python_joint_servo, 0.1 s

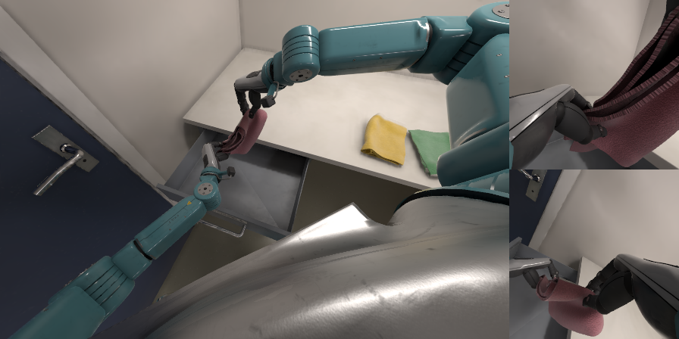R joints 104 58 -101 121 58 -52 52, 509 -180 1024, 11 5 -99, 90 41 12, 3, tips 13 30 125, 21 48 125, 3 50 127. L joints 39 8 -73 79 -51 -42 148, 541 -107 869, 48 -76 -43, -87 -37 -31, 4, tips 16 -30 125, 21 -49 125, 4 -49 126. Torso joints 317. Base. Head -25 58. Camera 127 -29 1358, 48 -22 -85, -42 -91 0
right.servo_j([1.820, 1.005, -1.766, 2.110, 1.005, -0.902, 0.904])
right.gripper.move(0.003)
right.move_thumb(0.013, 0.030, 0.125)
right.move_index(0.021, 0.048, 0.125)
right.move_middle(0.003, 0.050, 0.127)
left.servo_j([0.677, 0.132, -1.270, 1.376, -0.882, -0.736, 2.591])
left.gripper.move(0.004)
left.move_thumb(0.016, -0.030, 0.125)
left.move_index(0.021, -0.049, 0.125)
left.move_middle(0.004, -0.049, 0.126)
torso.move(0.317)
base.move(0.000, 0.000, 0.000)
head.move(-0.435, 1.013)

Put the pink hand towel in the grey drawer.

right.servo_j([1.792, 1.068, -1.783, 2.130, 1.001, -0.808, 0.804])
right.gripper.move(0.000)
right.move_thumb(0.020, 0.071, 0.106)
right.move_index(0.018, 0.023, 0.111)
right.move_middle(0.006, 0.034, 0.118)
left.servo_j([0.729, 0.163, -1.305, 1.373, -0.823, -0.682, 2.503])
left.gripper.move(0.000)
left.move_thumb(0.020, -0.072, 0.105)
left.move_index(0.018, -0.023, 0.112)
left.move_middle(0.005, -0.034, 0.117)
head.move(-0.433, 1.013)
